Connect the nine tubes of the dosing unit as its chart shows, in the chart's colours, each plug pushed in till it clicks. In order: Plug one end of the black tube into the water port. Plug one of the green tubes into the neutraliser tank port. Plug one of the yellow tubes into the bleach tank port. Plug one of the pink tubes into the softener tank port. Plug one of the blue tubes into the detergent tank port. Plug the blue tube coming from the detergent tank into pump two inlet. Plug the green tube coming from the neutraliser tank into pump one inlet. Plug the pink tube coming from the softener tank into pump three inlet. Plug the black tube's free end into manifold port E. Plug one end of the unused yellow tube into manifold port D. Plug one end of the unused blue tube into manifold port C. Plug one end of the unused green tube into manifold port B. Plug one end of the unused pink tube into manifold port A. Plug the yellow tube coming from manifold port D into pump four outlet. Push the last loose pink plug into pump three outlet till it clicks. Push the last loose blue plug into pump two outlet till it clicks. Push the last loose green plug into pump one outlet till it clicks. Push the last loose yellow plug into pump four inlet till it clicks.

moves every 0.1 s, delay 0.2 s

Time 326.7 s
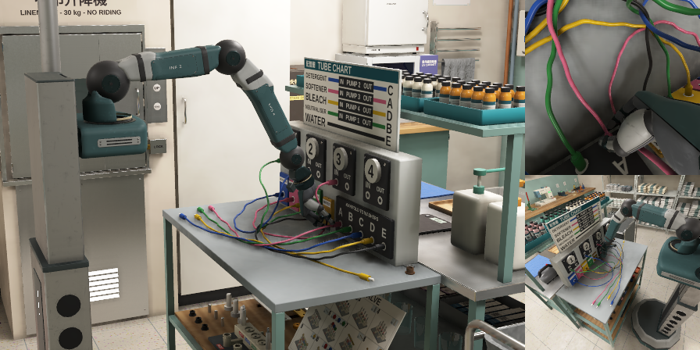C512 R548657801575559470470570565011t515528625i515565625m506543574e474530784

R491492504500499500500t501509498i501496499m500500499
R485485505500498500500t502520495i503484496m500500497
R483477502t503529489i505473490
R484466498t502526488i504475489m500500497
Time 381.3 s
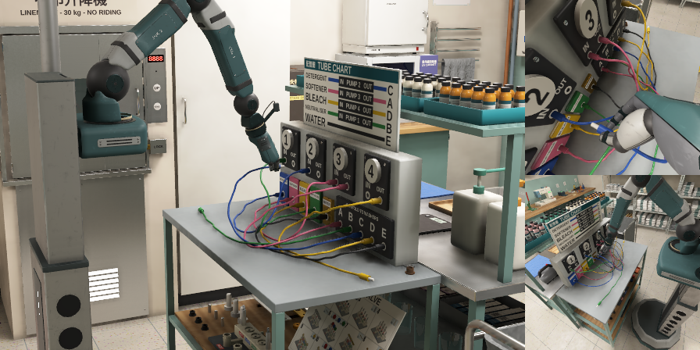C512 R512619830518565574530568433001t518536624i516559625m506545563e453491788

R532510499500503499500
R524508502
R519506504t501523490i505476489
R516505504t500515494i503483493
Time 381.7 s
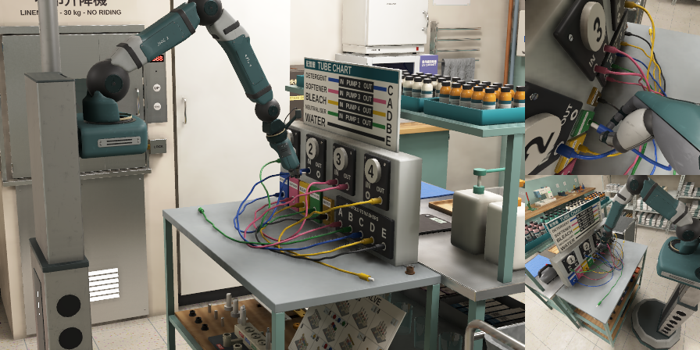C512 R527624829522565573526568431001t518536624i516559625m506545563e460499788

R510503503t499510497i502488496
hold
hold
Rt500512496
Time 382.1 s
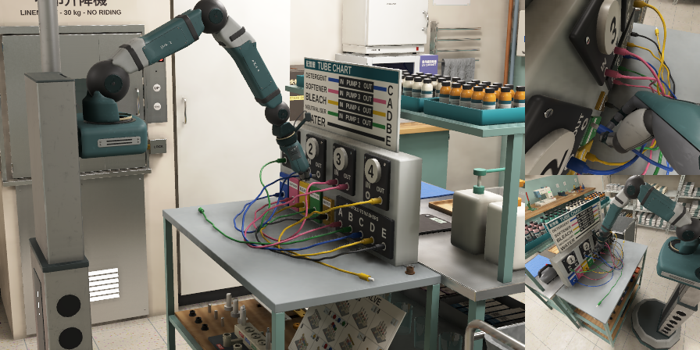C512 R532625831522565573527568431002t518535624i516559625m506545563e461502789

hold
R503499500499497500500
R505498501497494500500
R506498502497494500500
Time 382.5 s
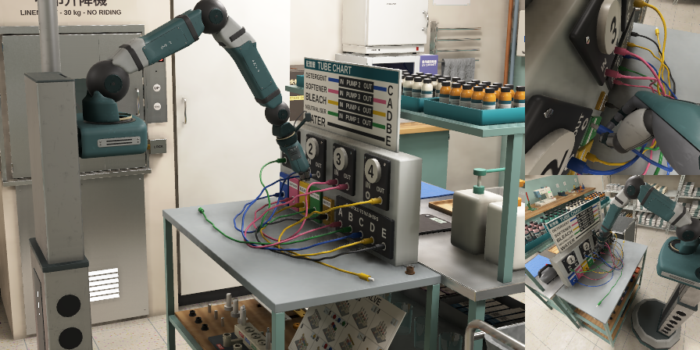C512 R532625830522565573527567431002t517535624i516559625m506545563e462502788

R505498502498495500500
R505499502
R504500502499499500500
R504500502
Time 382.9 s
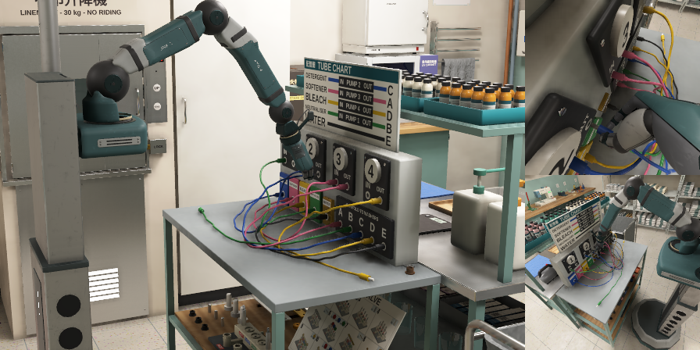C512 R534624831516568572533565431002t517535624i516559625m506545563e462503788

R504500502
R502500501500500500500
hold
hold
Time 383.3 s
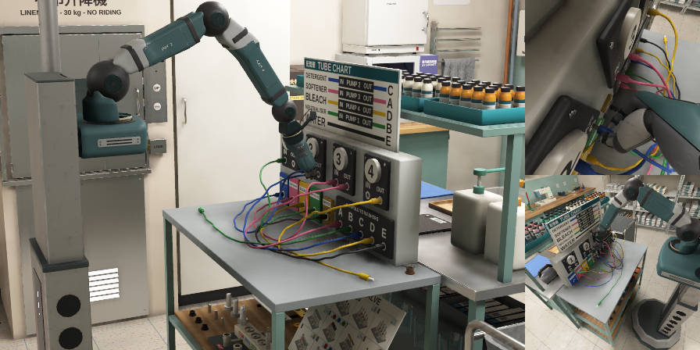C512 R535624832515568571533565431002t517535624i516559625m506545563e463504789

hold
R502499501
R502499502
R502500502t501513496i502486495
Rt502516495i503483494
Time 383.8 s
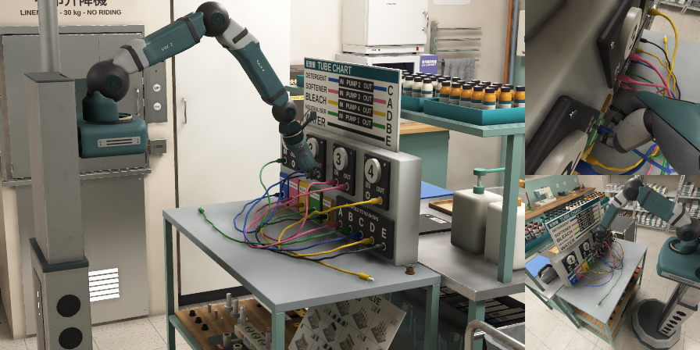C512 R535624832515568571533565431002t517535624i516559625m506545563e463504789

R503500502t502519493i503481492
R503499502t503521492i504478491
R504499502t503524490i505476489
R505499503t503526488i505474487
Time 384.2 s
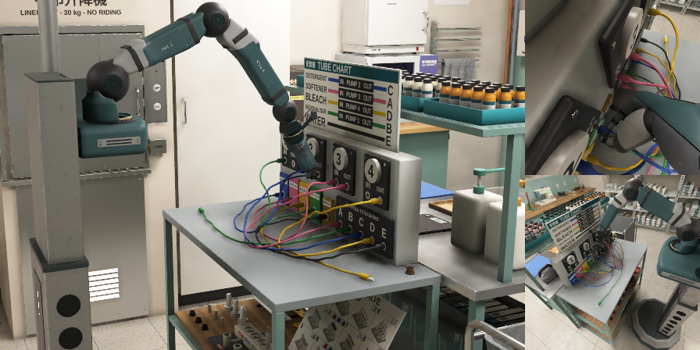C512 R536624832515568571532565431002t516535624i516559625m506545563e463505789

R506499504t504526489
R507499504
R507500504i505473487
R506500504
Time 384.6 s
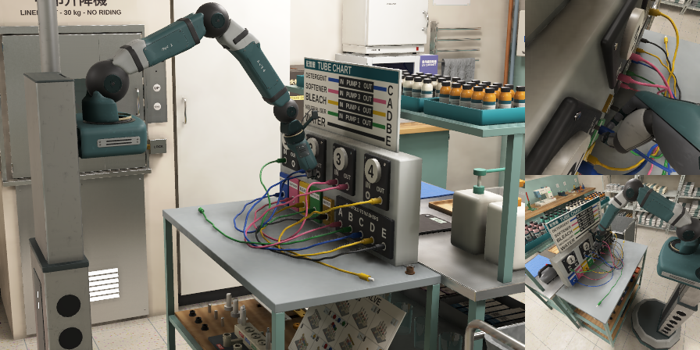C512 R536624833515568571532565431001t515536624i516559625m506545563e463505789

hold
hold
hold
hold
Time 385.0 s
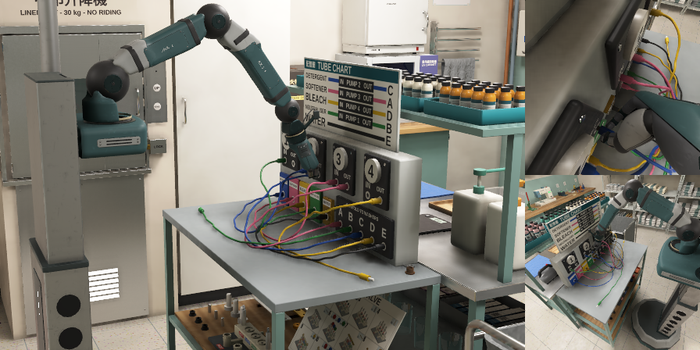C512 R537624833515568571532565431001t516536624i516559625m506545563e463506789

R501500501t503513496i502486495
R500500499500501500500t501500500i500499500
R499500499501501500500t500498500i500502500
R496501499501502499500t500497500i500504500
R492502498502503498500t500497500i500504500
